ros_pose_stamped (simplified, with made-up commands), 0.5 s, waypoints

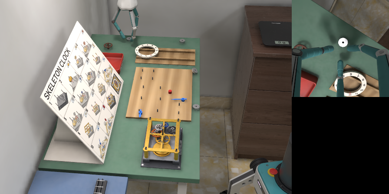R 634 -559 35, -1 1 -100, -97 24 1, 37, tips 0 -24 199, 22 12 199, -22 12 199. Base. Camera 770 931 946, -10 -76 -65, -99 15 -2
pose: {position: {x: 0.6338, y: -0.5588, z: 0.0347}, orientation: {x: -0.616, y: 0.787, z: 0.006, w: 0.000}}
gripper: {position: 0.0367}
thumb: {thumb_x: 0.0000, thumb_y: -0.0245, thumb_z: 0.1991}
index: {index_x: 0.0216, index_y: 0.0124, index_z: 0.1993}
middle: {middle_x: -0.0215, middle_y: 0.0124, middle_z: 0.1991}
base: {forward: 0.0000, left: 0.0000, turn_left: 0.000}

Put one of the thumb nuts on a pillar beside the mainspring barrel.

pose: {position: {x: 0.6358, y: -0.5811, z: 0.0321}, orientation: {x: -0.617, y: 0.787, z: 0.002, w: 0.000}}
gripper: {position: 0.0368}
thumb: {thumb_x: 0.0000, thumb_y: -0.0243, thumb_z: 0.1991}
index: {index_x: 0.0211, index_y: 0.0122, index_z: 0.1994}
middle: {middle_x: -0.0218, middle_y: 0.0127, middle_z: 0.1992}
